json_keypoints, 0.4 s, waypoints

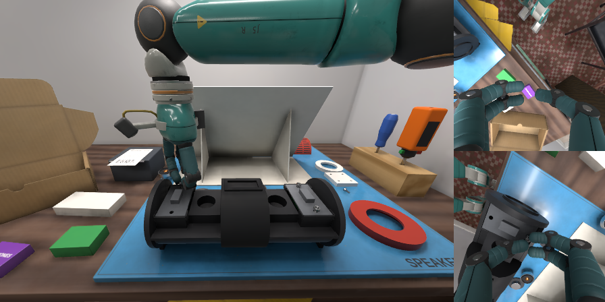R 456 23 904, -1 0 -100, 92 39 -1, 0, tips 0 -10 129, 12 8 131, -12 5 129. L 336 252 998, 1 -1 -100, -63 77 -1, 15, tips 0 17 129, 12 -15 131, -12 -15 131. Base. Head -9 23. Camera 200 -15 1074, 91 -15 -39, -16 -99 0
{"right": {"points": [457.7, 23.6, 1024.3, 447.1, 19.3, 904.4, 465.5, 27.1, 904.2], "thumb": [0.0, -9.7, 129.3], "index": [11.5, 7.9, 130.9], "middle": [-11.5, 4.8, 129.3]}, "left": {"points": [334.5, 252.7, 1117.7, 324.7, 265.4, 997.5, 346.8, 238.4, 997.9], "thumb": [0.0, 16.7, 129.2], "index": [11.5, -15.4, 130.7], "middle": [-11.5, -15.1, 130.7]}, "base": [0.0, 0.0, 0.000], "head": [-0.164, 0.398]}

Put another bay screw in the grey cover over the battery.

{"right": {"points": [457.7, 23.6, 1022.3, 447.1, 19.3, 902.5, 465.5, 27.1, 902.2], "thumb": [0.0, -7.1, 128.0], "index": [11.5, 3.8, 128.9], "middle": [-11.5, 5.6, 129.4]}, "left": {"points": [334.8, 252.6, 1117.7, 324.9, 265.4, 997.5, 347.0, 238.3, 997.9], "thumb": [0.0, 16.8, 129.2], "index": [11.5, -15.5, 130.6], "middle": [-11.5, -15.2, 130.7]}}
